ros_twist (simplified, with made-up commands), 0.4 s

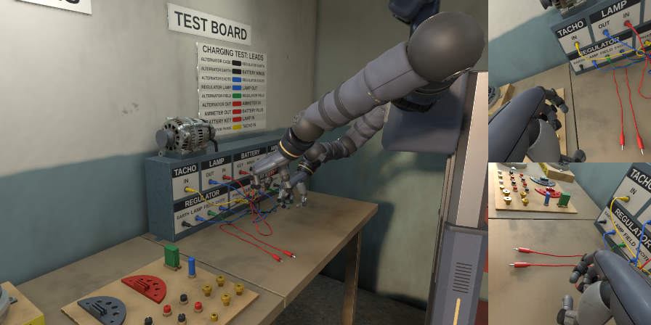R 397 88 105, -15 22 -97, 83 55 0, 10, tips 17 29 106, 18 65 108, 6 43 74, -10 40 66, -21 39 60. L 398 332 239, 0 -21 -98, -100 -1 0, 42, tips 15 -8 118, 15 -85 118, 6 -44 75, -10 -40 66, -21 -39 59. Base. Camera 145 1113 496, 38 -90 -21, -92 -39 0

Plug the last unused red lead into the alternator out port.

right_twist: {linear: {x: -0.009, y: 0.186, z: -0.095}, angular: {x: 0.02, y: 0.02, z: 0.27}}
right_gripper: {position: 0.009}
right_thumb: {thumb_x: 0.000, thumb_y: 0.000, thumb_z: 0.000}
right_index: {index_x: 0.000, index_y: 0.000, index_z: 0.000}
right_middle: {middle_x: 0.000, middle_y: 0.000, middle_z: 0.000}
right_ring: {ring_x: 0.000, ring_y: 0.000, ring_z: 0.000}
right_little: {little_x: 0.000, little_y: 0.000, little_z: 0.000}
left_twist: {linear: {x: 0.000, y: 0.000, z: 0.000}, angular: {x: 0.00, y: 0.00, z: 0.00}}
left_gripper: {position: 0.041}
left_thumb: {thumb_x: 0.000, thumb_y: 0.000, thumb_z: 0.000}
left_index: {index_x: 0.000, index_y: 0.000, index_z: 0.000}
left_middle: {middle_x: 0.000, middle_y: 0.000, middle_z: 0.000}
left_ring: {ring_x: 0.000, ring_y: 0.000, ring_z: 0.000}
left_little: {little_x: 0.000, little_y: 0.000, little_z: 0.000}
cmd_vel: {linear: {x: 0.000, y: 0.000}, angular: {z: 0.000}}
